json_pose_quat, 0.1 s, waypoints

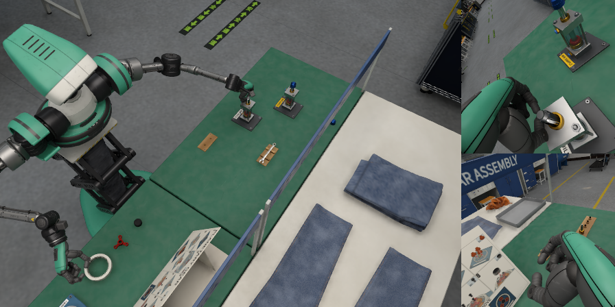R 532 -442 272, 69 27 -67, 35 -94 -1, 6, tips 17 32 106, 18 62 108, 7 43 74, -9 40 66, -22 39 59. L 474 636 128, 0 0 -100, -3 -100 0, 0, tips 18 -35 106, 19 -55 108, 6 -44 70, -9 -40 62, -21 -39 56. Base. Camera 1123 -468 1574, -30 45 -84, 82 57 2
{"right": {"position": [0.532, -0.442, 0.272], "rotation": [0.078, -0.900, -0.159, -0.399], "gripper": 0.006, "thumb": [0.017, 0.032, 0.106], "index": [0.018, 0.062, 0.108], "middle": [0.007, 0.043, 0.074], "ring": [-0.009, 0.040, 0.066], "little": [-0.022, 0.039, 0.059]}, "left": {"position": [0.474, 0.636, 0.128], "rotation": [0.000, -1.000, 0.017, 0.000], "gripper": 0.000, "thumb": [0.018, -0.035, 0.106], "index": [0.019, -0.055, 0.108], "middle": [0.006, -0.044, 0.070], "ring": [-0.009, -0.040, 0.062], "little": [-0.021, -0.039, 0.056]}, "base": [0.000, 0.000, 0.000]}

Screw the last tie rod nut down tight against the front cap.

{"right": {"position": [0.532, -0.442, 0.271], "rotation": [0.078, -0.899, -0.162, -0.400], "gripper": 0.007, "thumb": [0.016, 0.032, 0.106], "index": [0.018, 0.063, 0.108], "middle": [0.007, 0.044, 0.074], "ring": [-0.010, 0.040, 0.065], "little": [-0.021, 0.039, 0.058]}, "left": {"position": [0.476, 0.638, 0.126], "rotation": [0.000, -0.995, 0.104, 0.000], "thumb": [0.019, -0.042, 0.103], "index": [0.020, -0.048, 0.103], "middle": [0.006, -0.044, 0.068], "ring": [-0.010, -0.041, 0.062], "little": [-0.020, -0.039, 0.055]}}
